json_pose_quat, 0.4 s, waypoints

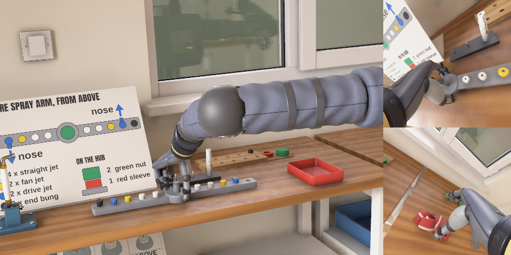R 559 -155 1052, 0 0 -100, 100 0 0, 96, tips 15 -12 123, 21 106 124, 4 106 125, -13 107 122, -28 104 102. L 478 597 820, 0 0 -100, -88 -47 0, 56, tips 15 -11 124, 24 -82 125, 6 -82 125, -10 -40 58, -22 -40 53. Base. Camera -806 761 1314, 96 -16 -24, -18 -98 -6
{"right": {"position": [0.559, -0.155, 1.052], "rotation": [0.000, -0.707, -0.707, 0.001], "gripper": 0.096, "thumb": [0.015, -0.012, 0.123], "index": [0.021, 0.106, 0.124], "middle": [0.004, 0.106, 0.125], "ring": [-0.013, 0.107, 0.122], "little": [-0.028, 0.104, 0.102]}, "left": {"position": [0.478, 0.597, 0.820], "rotation": [0.001, 0.856, -0.517, -0.001], "gripper": 0.056, "thumb": [0.015, -0.011, 0.124], "index": [0.024, -0.082, 0.125], "middle": [0.006, -0.082, 0.125], "ring": [-0.010, -0.040, 0.058], "little": [-0.022, -0.040, 0.053]}, "base": [0.000, 0.000, 0.000]}

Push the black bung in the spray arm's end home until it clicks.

{"left": {"position": [0.469, 0.586, 0.817], "rotation": [0.001, 0.866, -0.500, -0.001], "gripper": 0.046, "thumb": [0.015, -0.014, 0.124], "index": [0.024, -0.081, 0.125], "middle": [0.006, -0.081, 0.125], "ring": [-0.010, -0.041, 0.057], "little": [-0.021, -0.041, 0.052]}}
